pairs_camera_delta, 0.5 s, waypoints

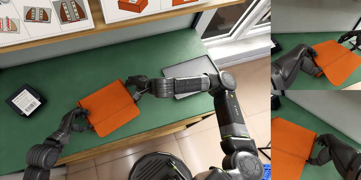R -13 13 772, -27 52 81, -49 -80 35, 69, tips 17 8 124, 21 95 125, 4 91 125, -13 91 122, -27 92 108. L -202 125 698, 60 7 80, 34 88 -33, 44, tips 13 -16 124, 21 -73 125, 5 -78 125, -12 -71 122, -27 -73 109. Base. Camera 1652, 3 -39 -92

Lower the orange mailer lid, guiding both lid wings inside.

R: position x=-1 y=+6 z=+14 rotation rx=+2.4 ry=+0.1 rz=+0.3 grip=+1 thumb thumb_x=-12 thumb_y=-3 thumb_z=-1 index index_x=-1 index_y=-4 index_z=+1 middle middle_x=+0 middle_y=+0 middle_z=+0 ring ring_x=+0 ring_y=+0 ring_z=+0 little little_x=+0 little_y=+1 little_z=+0 | L: position x=-25 y=-7 z=-16 rotation rx=+1.8 ry=-12.5 rz=-3.4 grip=+2 thumb thumb_x=+2 thumb_y=+0 thumb_z=+0 index index_x=+0 index_y=-4 index_z=+0 middle middle_x=-1 middle_y=+0 middle_z=+0 ring ring_x=+0 ring_y=-7 ring_z=+0 little little_x=+0 little_y=-7 little_z=+0 | base forward=+0 left=+0 turn_left=+0.0
